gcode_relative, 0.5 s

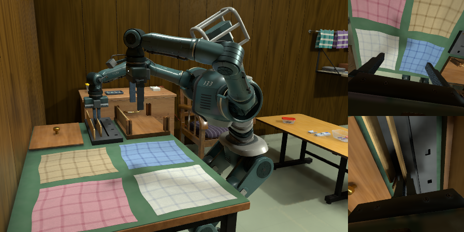R 580 -218 56, 0 -1 -100, -100 -4 0, 5. L 483 251 246, 0 0 -100, 0 -100 0, 110. Base. Camera 684 1186 458, -33 -91 -26, -94 33 2

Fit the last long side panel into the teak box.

T1 G91 G1 X-0.1 Y-0.1 Z12.1 A0.0 B0.0 C0.0 S0.4
